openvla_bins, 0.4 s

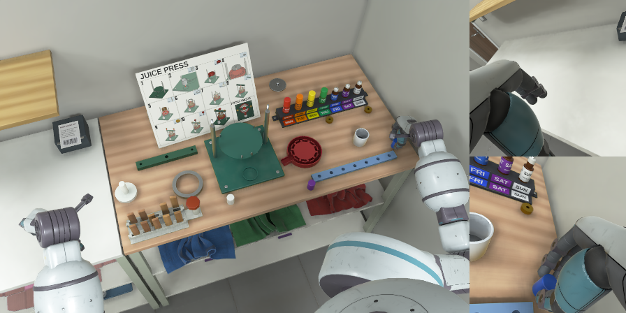R 624 -58 1640, 1 53 85, 15 -84 52, 17, tips 22 39 153, 34 76 154, 8 76 154. L -494 222 1188, 1 54 84, 91 34 -23, 119, tips 21 14 152, 30 -130 154, 6 -130 154. Base. Camera 1406, -1 -54 -84

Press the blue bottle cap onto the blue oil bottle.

100 78 103 128 129 130 5 128 128 128 128 128 128 128 128 128 128 128 128 128 128 128 255 128 128 128 128 128 128 128 128 128 128 128 128
